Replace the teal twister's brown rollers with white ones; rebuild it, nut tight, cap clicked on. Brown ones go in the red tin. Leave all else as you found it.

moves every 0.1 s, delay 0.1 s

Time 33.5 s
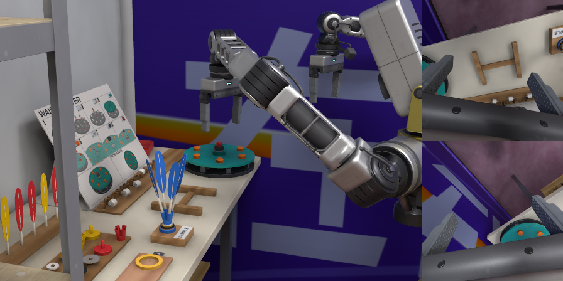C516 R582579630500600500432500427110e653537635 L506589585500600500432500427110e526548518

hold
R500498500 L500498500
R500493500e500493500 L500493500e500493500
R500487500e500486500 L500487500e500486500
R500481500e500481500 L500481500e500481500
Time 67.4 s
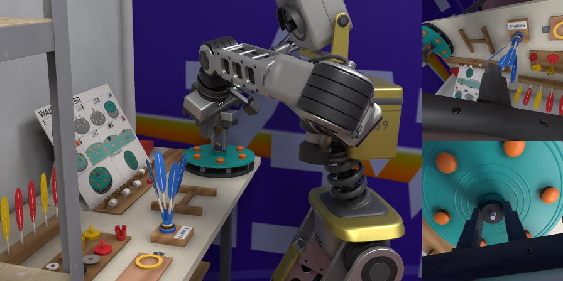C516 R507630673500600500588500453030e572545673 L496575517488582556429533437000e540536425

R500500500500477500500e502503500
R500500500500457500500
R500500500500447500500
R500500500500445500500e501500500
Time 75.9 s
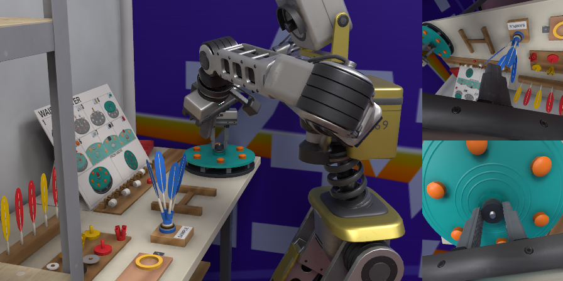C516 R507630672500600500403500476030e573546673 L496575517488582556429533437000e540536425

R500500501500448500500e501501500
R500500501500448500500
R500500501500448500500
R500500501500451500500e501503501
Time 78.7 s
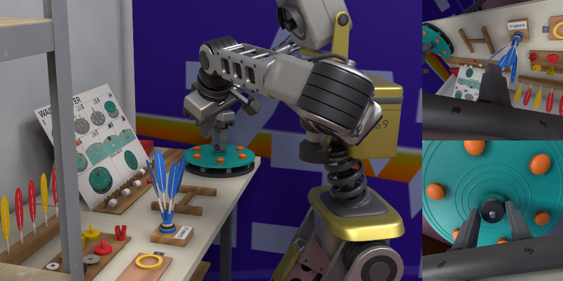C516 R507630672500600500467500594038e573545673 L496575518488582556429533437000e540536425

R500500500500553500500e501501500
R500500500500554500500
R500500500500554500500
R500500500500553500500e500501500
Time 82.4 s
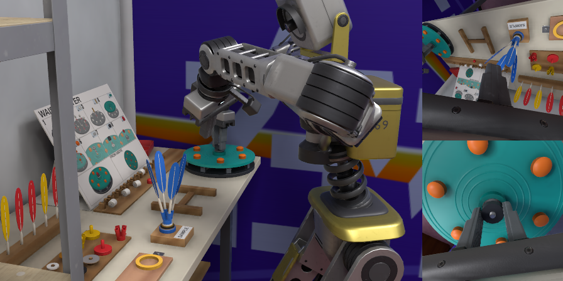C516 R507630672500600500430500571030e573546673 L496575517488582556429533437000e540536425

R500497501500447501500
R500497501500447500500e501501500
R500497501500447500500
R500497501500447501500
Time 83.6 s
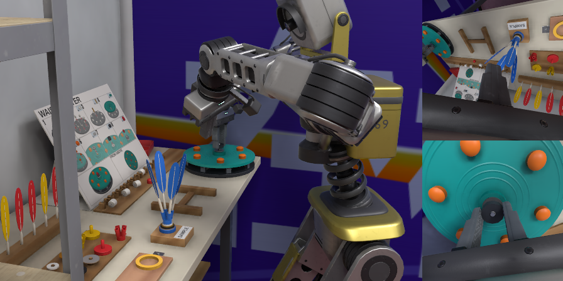C516 R507629672500600500445500416030e573545673 L496575517488582556429533437000e540536425

R500491500
R500482500
R499477499e506502498
R495478496
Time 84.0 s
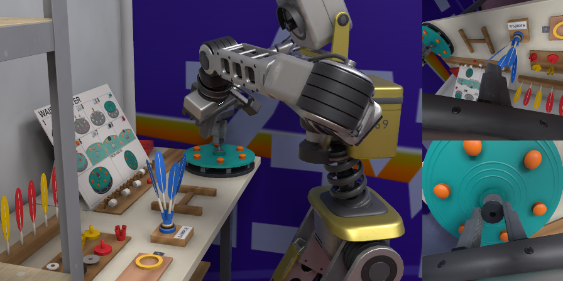C516 R507622672500600500445500416030e575545672 L496575517488582556429533437000e540536425

R484490486500501500500
R472503476500502500500
R462512469500503500500
R457515465500503500500
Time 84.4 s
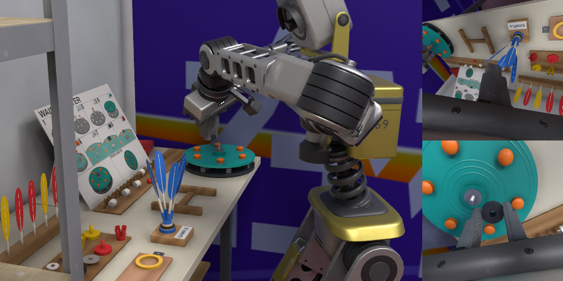C516 R495622663500600500443500418030e564549675 L496575517488582556429533437000e540536425

R454517463500503500500
R455518464499503500500
R461520470
R470523477500502501500
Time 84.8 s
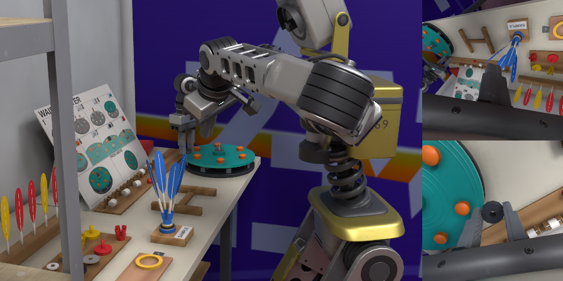C516 R476630648501600499440500420030e541559676 L496575517488582556429533437000e540536425

R483529486
R493533495
R498527500
R500518500
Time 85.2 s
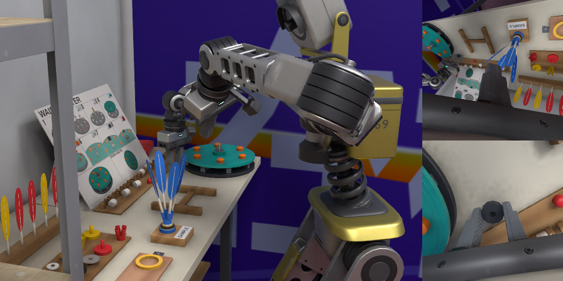C516 R472642645500600500438500421030e533565674 L496575518488582556429533437000e540536425

R501508500
hold
hold
R500500500
R500500500500500500512
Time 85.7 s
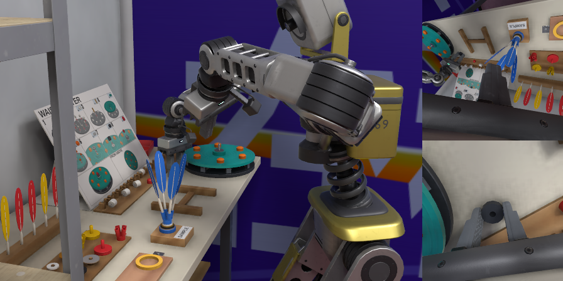C516 R472645645500600500439499421030e533565674 L496575517488582556429533437000e540536425

hold
hold
hold
R500489500
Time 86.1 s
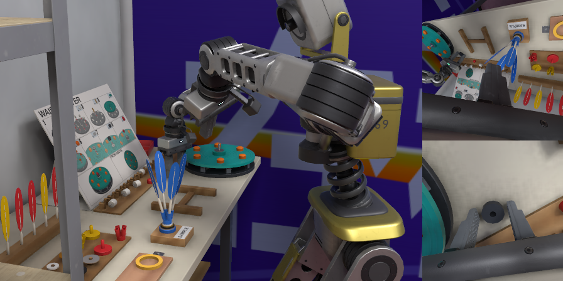C516 R472645645500600500439499421042e533565674 L496575517488582556429533437000e540536425

R501476500500500500503
R507464498
R515458497500499500506
R528458504
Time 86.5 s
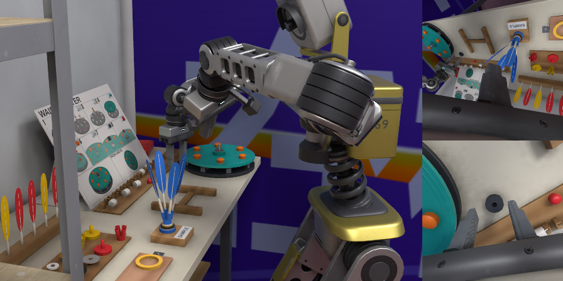C516 R475630644499600500439499421051e539560676 L496575517488582556429533437000e540536425

R539463515500499499504
R543476528500498499500e553479502
R543489538500498499504e555481497
R541499544e553482493
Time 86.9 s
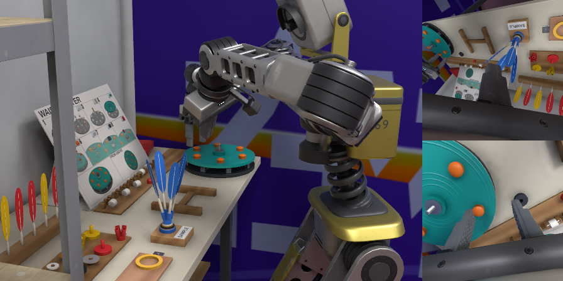C516 R493619655500600500441500419059e561551676 L496575517488582556429533437000e540536425

R537505546
R528507538500500500500
R520506528500499500500
R510503515
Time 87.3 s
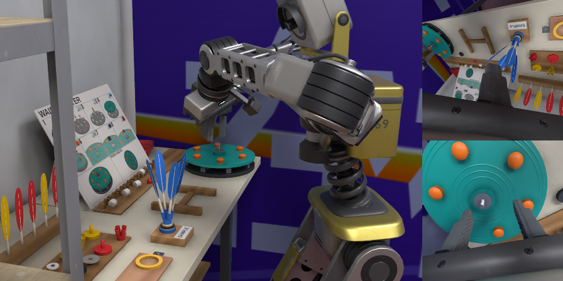C516 R506621671500600499441499419059e575546672 L496575517488582556429533437000e540536425

hold
hold
hold
R500509500500500500497
R500518500500500500495
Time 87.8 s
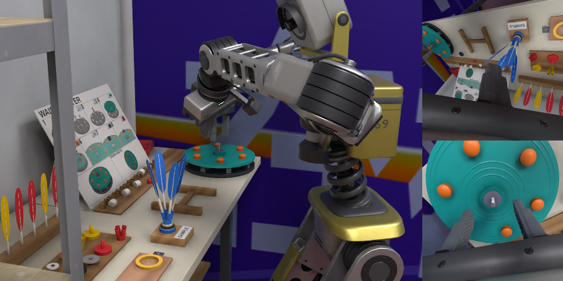C516 R507622672500600500442500419059e575545672 L496575517488582556429533437000e540536425

R500523500
R500524500
R500520500
R500514500
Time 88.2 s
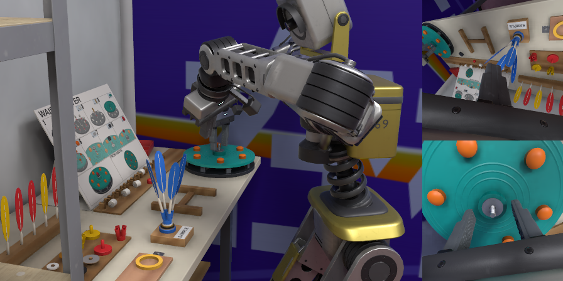C516 R507632672500600499442500419054e571546674 L496575517488582556429533437000e540536425

R500507500
R500502500
hold
R500500500500500500460
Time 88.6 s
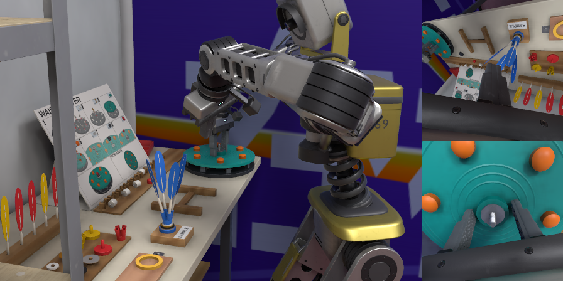C516 R507635673500600500442500419054e571547674 L496575517488582556429533437000e540536425

R500500500500500500460
R500500500500500500460
R500500500500500500490
R500500500500500500490
R500500500500500500490
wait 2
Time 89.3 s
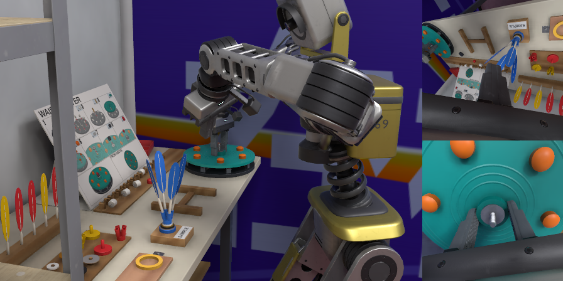C516 R507635673500600500442500419043e571547674 L496575517488582556429533437000e540536425

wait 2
R500493500e505502499
R500486500
R500478500
R500473499
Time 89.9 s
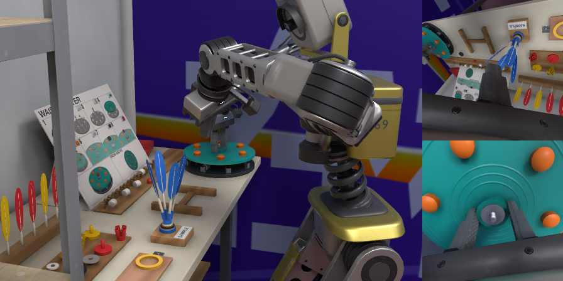C516 R507630673500600499442500419043e573546673 L496575518488582556429533437000e540536425

R500472499
R499473498
R497476494
R496481489
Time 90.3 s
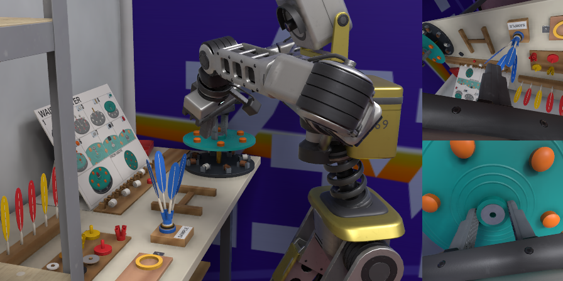C516 R506618671500600500442500419043e576545672 L496575518488582556429533437000e540536425

R494488482e497505502
R492494475
R490498467
R489500462
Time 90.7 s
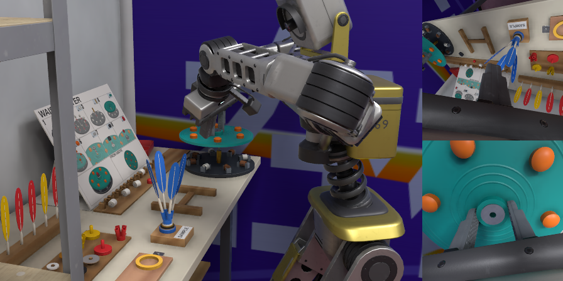C516 R503615661500600500441500419043e572546673 L496575518488582556429533437000e540536425

R487501459
R486501457
R486501456
R487501455
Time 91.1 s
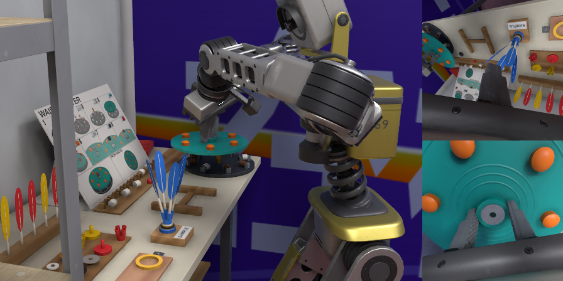C516 R497616642500600500441500419043e559551676 L496575518488582556429533437000e540536425

R487502456
R487503457
R487505457
R486507456
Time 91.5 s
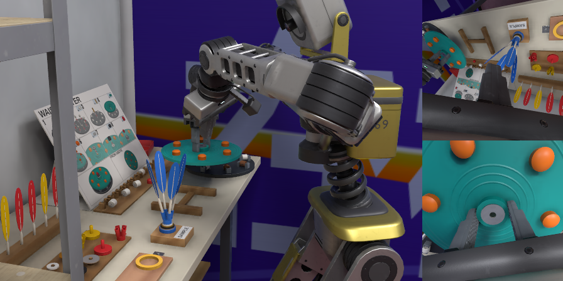C516 R491618623500600500441500419043e540559676 L496575518488582556429533437000e540536425

R486510457
R487512459
R489516461e459519480
R490518464e463517477
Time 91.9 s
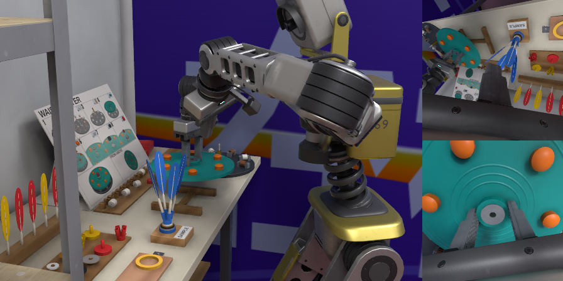C516 R485624605500600500441500419043e519569668 L496575518488582556429533437000e540536425

R490517470e471516479
R493517477e480514483
R496517486
R498517493
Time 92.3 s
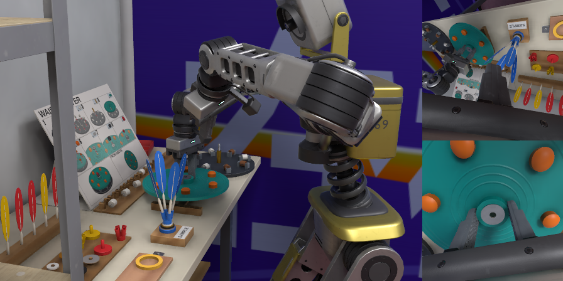C516 R482632594500600500441500419043e510576661 L496575517488582556429533437000e540536425

R500515498
R500511500
R501506500
hold
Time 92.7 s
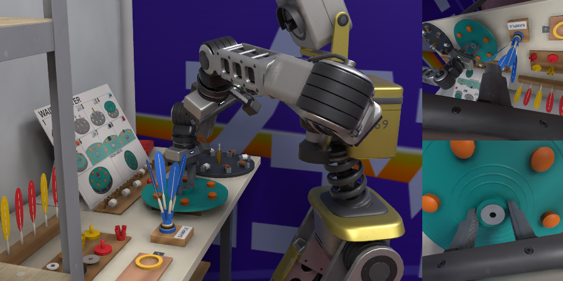C516 R482638594500600500441500419043e510578660 L496575518488582556429533437000e540536425

hold
hold
R500499500500500500513
hold
hold
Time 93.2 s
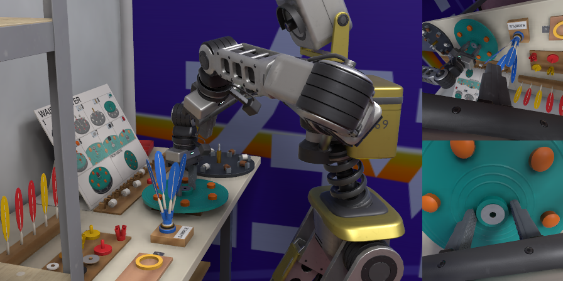C516 R482638594500600499441499419056e510578660 L496575517488582556429533437000e540536425

hold
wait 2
R500489501
R501479502500501500497
R505477511500504500500
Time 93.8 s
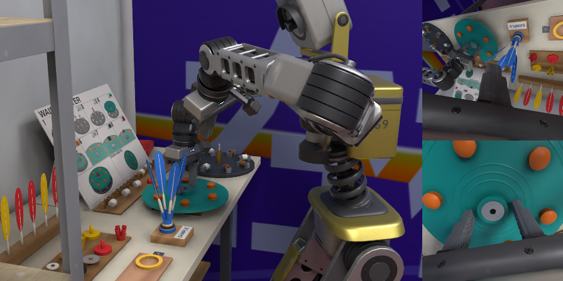C516 R482633594500600499441499419053e510576661 L496575517488582556429533437000e540536425

R511482522500507500497
R520491536500512500500
R526499546500516499495
R528503552500517499500
